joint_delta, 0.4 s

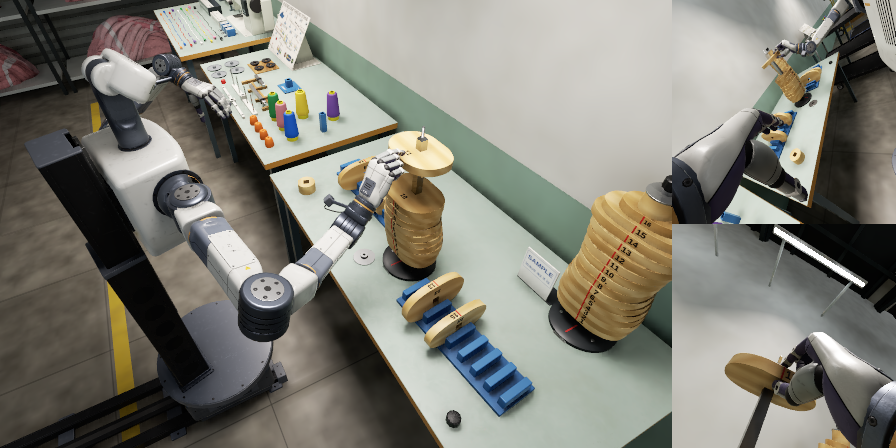R joints 90 97 -106 121 -75 -57 150, 529 -445 414, 100 -3 2, -2 1 100, 7, tips 15 31 124, 15 62 125, 6 45 62, -10 43 56, -22 41 51. L joints 7 68 26 130 121 -78 -25, 355 251 334, 12 -32 -94, -32 88 -34, 96, tips 15 12 123, 21 -106 124, 4 -106 125, -13 -107 122, -28 -104 102. Torso joints 593. Base. Camera -110 -998 998, 44 58 -69, 76 -65 -6

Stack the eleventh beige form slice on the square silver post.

R425450437455439370531493t501521493i503480492m500500501r500500500l500500500 L499499502500500499500500 B500500500
